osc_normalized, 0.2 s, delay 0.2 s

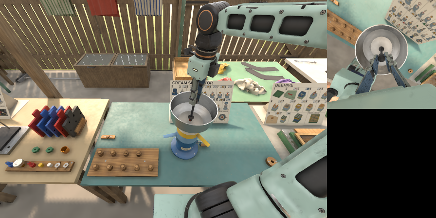R 411 5 394, 0 0 -100, 74 -67 0, 23. Base. Camera 0 135 766, 69 0 -73, 0 -100 0

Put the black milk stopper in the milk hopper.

[-0.005, 0.000, -0.039, 0.000, 0.000, 0.000, 0.80, 0.000, 0.000, 0.000]
